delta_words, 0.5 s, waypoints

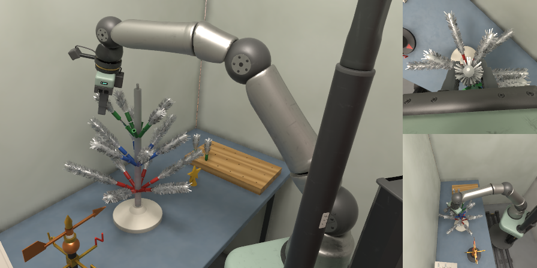R -251 399 926, -18 98 13, -11 -15 98, 31. Base. Camera 787, 4 45 89, 100 -8 0

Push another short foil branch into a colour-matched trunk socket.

R right 9 down 13 away 4 close 4
